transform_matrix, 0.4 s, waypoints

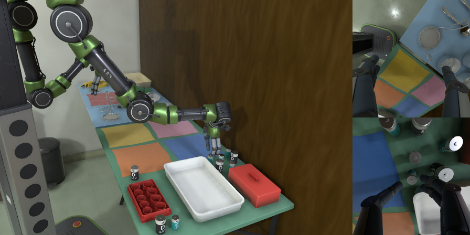R 545 -516 871, 0 0 -100, -49 -87 0, 35, tips 0 -27 145, 12 26 147, -12 26 147. L 462 202 1027, 0 0 -100, 98 17 0, 126, tips 0 75 145, 12 -74 147, -12 -74 147. Base. Camera -408 -1111 1523, 70 60 -40, 66 -75 3
right matrix: 0.870 -0.493 0.000 0.545 -0.493 -0.870 0.004 -0.516 -0.002 -0.003 -1.000 0.871; gripper: 0.035; thumb: 0.000 -0.027 0.145; index: 0.012 0.026 0.147; middle: -0.012 0.026 0.147
left matrix: -0.173 0.985 -0.001 0.462 0.985 0.173 0.001 0.202 0.001 -0.001 -1.000 1.027; gripper: 0.126; thumb: 0.000 0.075 0.145; index: 0.012 -0.074 0.147; middle: -0.012 -0.074 0.147
base: 0.000 0.000 0.000

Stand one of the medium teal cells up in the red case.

right matrix: 0.870 -0.493 0.002 0.545 -0.493 -0.870 0.002 -0.517 0.001 -0.003 -1.000 0.846; thumb: 0.000 -0.027 0.146
left matrix: -0.173 0.985 -0.001 0.462 0.985 0.173 0.001 0.202 0.001 -0.001 -1.000 1.026
